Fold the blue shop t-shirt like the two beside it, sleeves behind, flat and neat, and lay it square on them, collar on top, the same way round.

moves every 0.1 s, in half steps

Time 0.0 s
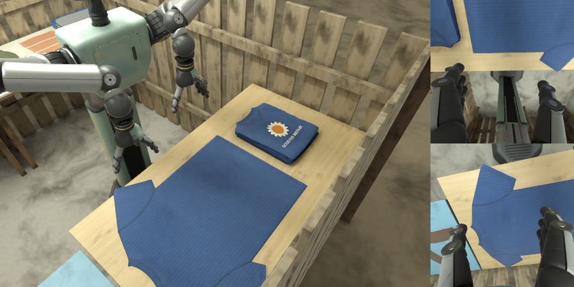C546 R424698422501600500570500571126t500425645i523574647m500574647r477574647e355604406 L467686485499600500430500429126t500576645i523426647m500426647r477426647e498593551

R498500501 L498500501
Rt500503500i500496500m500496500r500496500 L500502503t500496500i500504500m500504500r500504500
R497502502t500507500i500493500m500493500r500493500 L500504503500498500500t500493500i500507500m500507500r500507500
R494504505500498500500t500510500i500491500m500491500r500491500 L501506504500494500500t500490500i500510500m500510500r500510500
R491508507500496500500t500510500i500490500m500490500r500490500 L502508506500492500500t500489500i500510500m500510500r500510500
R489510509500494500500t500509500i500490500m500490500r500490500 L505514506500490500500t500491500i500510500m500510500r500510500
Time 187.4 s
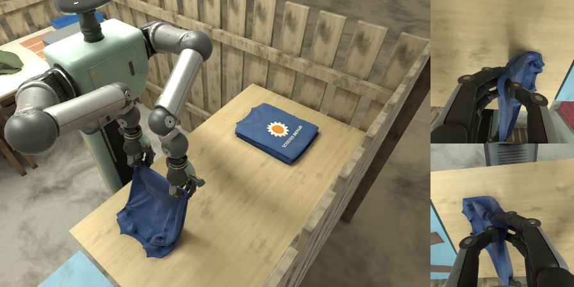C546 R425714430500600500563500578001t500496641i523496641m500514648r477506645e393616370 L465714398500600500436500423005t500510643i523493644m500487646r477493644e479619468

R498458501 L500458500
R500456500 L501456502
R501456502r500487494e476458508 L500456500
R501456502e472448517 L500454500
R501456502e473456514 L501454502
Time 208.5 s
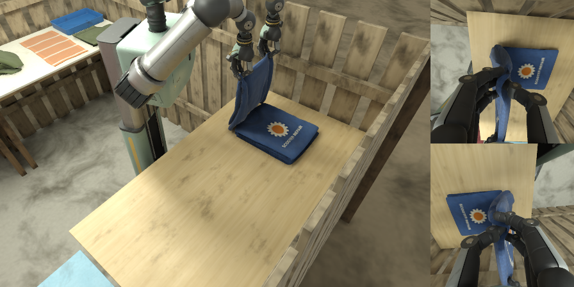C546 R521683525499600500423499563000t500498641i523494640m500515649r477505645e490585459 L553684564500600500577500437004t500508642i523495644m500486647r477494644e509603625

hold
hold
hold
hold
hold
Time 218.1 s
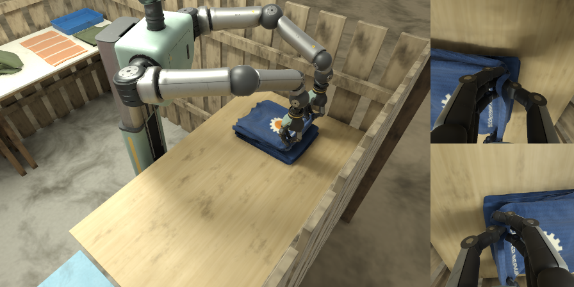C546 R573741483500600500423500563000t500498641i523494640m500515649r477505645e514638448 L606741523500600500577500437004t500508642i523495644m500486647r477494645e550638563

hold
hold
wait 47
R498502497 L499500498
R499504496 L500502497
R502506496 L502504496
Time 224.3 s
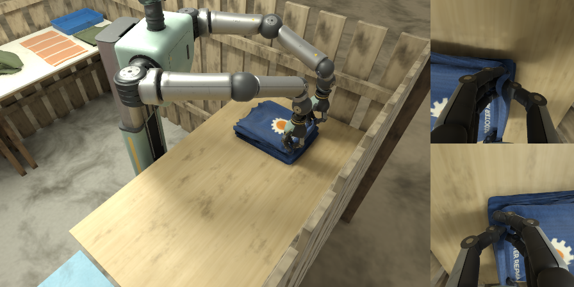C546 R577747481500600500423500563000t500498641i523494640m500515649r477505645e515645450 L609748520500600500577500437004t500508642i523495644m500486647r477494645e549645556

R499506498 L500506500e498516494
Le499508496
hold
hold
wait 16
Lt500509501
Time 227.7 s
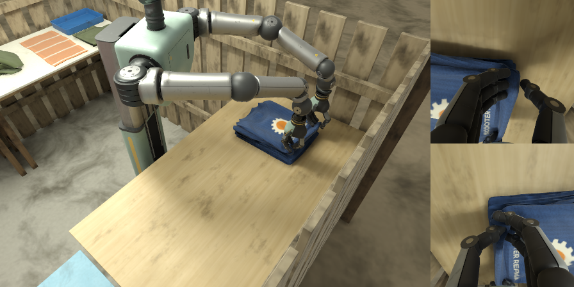C546 R577748481500600500423500563000t500498641i523494640m500515649r477505645e515645451 L609748520500600500577500437020t500543645i523504639m500505639r477505640e549647556

hold
L497500500
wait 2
Rt500488503
Rt500479504
Rt500479504
Rt500479502
Rt500479500
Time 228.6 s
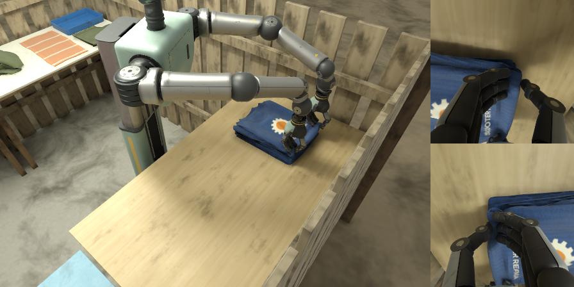C546 R577748481500600500423500563002t500475646i523493640m500495641r477493639e515645451 L609748520500600500577500437020t500543645i523504639m500505639r477505640e549647556

Rt500482499
Rt500488499
hold
hold
hold
hold
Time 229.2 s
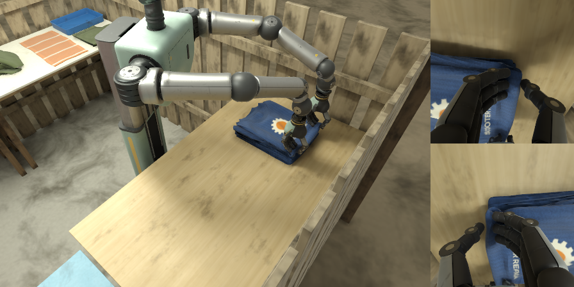C546 R577748481500600500423500563016t500457645i523493640m500491638r477492639e515645451 L609748520500600500577500437020t500543645i523504639m500505639r477505640e549647556

hold
hold
R498500497
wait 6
R497494500 L499494498
R499486498 L499486498
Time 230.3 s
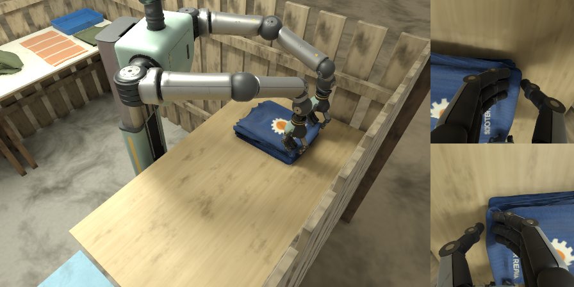C546 R577747480500600500423500563016t500457645i523493640m500491638r477492639e515645450 L609748520500600500577500437020t500543645i523504639m500505639r477505640e549647556

R500476497 L500476497
R500470497 L499470498
R499466498 L496464498
R497462500 L497460500
R494462502 L496462501
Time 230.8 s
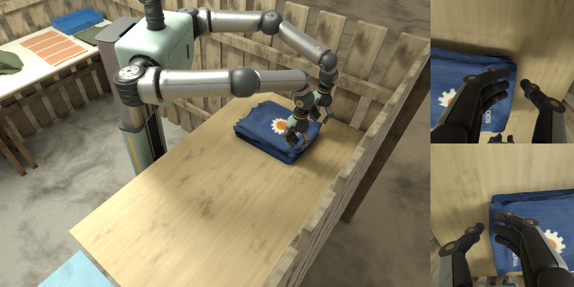C546 R577738480500600500423500563016t500457645i523493640m500490638r477492639e514640449 L610739520500600500577499437020t500543645i523504639m500505639r477505640e550642557

R494466502 L492468503
R494474502 L494476505
R494484502 L495482504
R497492500
hold
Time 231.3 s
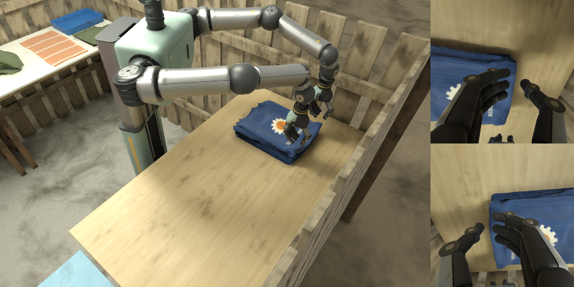C546 R577733480500600500423500563016t500457645i523493640m500490638r477492639e514636447 L609734520500600500577500437020t500543645i523504639m500505639r477505640e549638559

hold
hold
R494496502t500516500i500519505m500518506r500519506 L494494502t500486500i500481506m500480506r500481506
R490490503t500512500i500534507m500533508r500534508 L492490503t500489500i500466507m500465508r500466507
R487482505t500506500i500529506m500537508r500537507 L488482507t500495500i500470506r500470506
R483474508t500497500i500525503m500525504r500525503 L483474511t500504499i500477502m500477502r500475502
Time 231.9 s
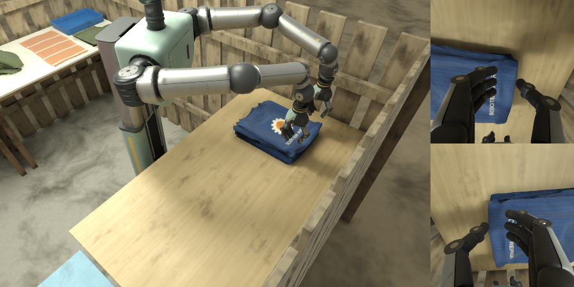C546 R575731481500600500423500563032t500467645i523519646m500517646r477519646e514634446 L608732521500600500577500437038t500534645i523478646m500478646r477478646e549636562

R477466510t500492500i500520501m500522501r500520501 L481464515t500509499i500481500m500482500r500481500
R476460511t500489500i500518500m500517500r500516500 L478460517t500511500i500483500m500484500r500483500
R473456514t500488500i500515500m500516500r500515500 L475456517t500512500i500485500m500485500r500485500
R468452515t500488499i500513499m500514499r500513499 L472452519t500512500i500487500m500487500r500487500
R467448516t500488499i500512499m500513499r500512499e485458494 L472448522t500512500i500488500m500488500r500488500e486460531
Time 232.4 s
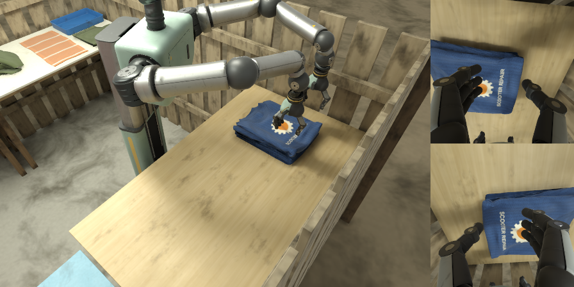C546 R569720485500600500423500563073t500454645i523544647m500545647r477545647e512626442 L602721526501600500577499437076t500547645i523453647m500454647r477453647e548628572

R467446516t500487500i500512500m500512500r500512500e483454501 L470446523501500502500t500512500i500488500m500488500r500489500e483456531
R465446517t500487500i500512500m500512500r500512500e485458497 L468444525t500513500i500489500m500488500r500489500e481452528
R468444517t500486500i500512500m500511500r500511500e484454500 L472444522t500513500i500489500m500488500r500489500e481452528
R467448516t500488500i500512500m500511500r500511500e482452504 L470450521t500510500i500489500m500488500r500488500e481462528
R468450515t500487500i500511500m500511500r500511500e482458504 L472450519t500513500i500490500m500489500r500489500e480462526
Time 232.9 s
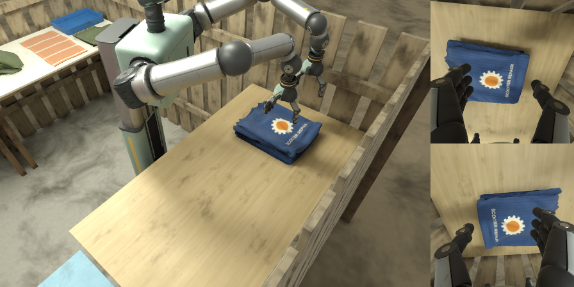C546 R560705489500600500423500563109t500436645i523563647m500563647r477563647e507613441 L595706532500600500577500437112t500565645i523435647m500435647r477435647e543616582

R471456515t500488499i500508500m500508500e486468501 L475454520t500511500i500492500m500491500r500491500e478460520
R474460513t500492500i500507500m500507500r500507500e484466505 L476458518i500494500e481466518
R477466510e483464508 L478464514m500498500r500498500
R481470508 L483470511
R487480505 L488480507
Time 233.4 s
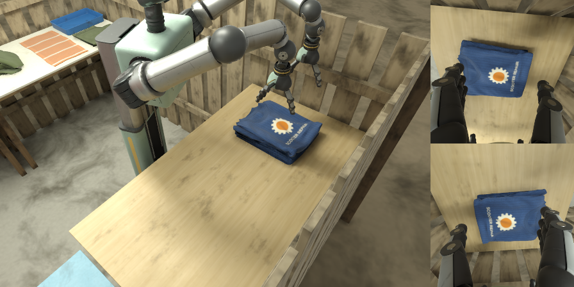C546 R554695493500600500423500563126t500424645i523574647m500574647r477574647e502604441 L590695536500600500578500437126t500576645i523426647m500426647r477426647e537608587

R492488503 L491488505
R496494501
hold
hold
hold
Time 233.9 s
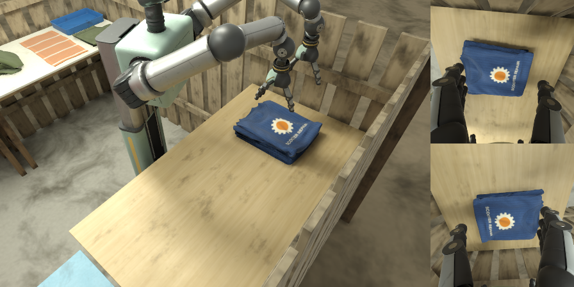C546 R553693493500600500423500563126t500424645i523574647m500574647r477574647e502603441 L589694537500600500577500437126t500576645i523426647m500426647r477426647e537607588

hold
hold
hold
hold
hold
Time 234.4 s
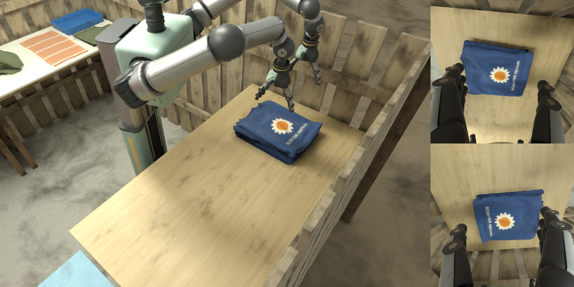C546 R553693493500600500423500563126t500424645i523574647m500574647r477574647e502603441 L589694537500600500577500437126t500576645i523426647m500426647r477426647e537607588

done
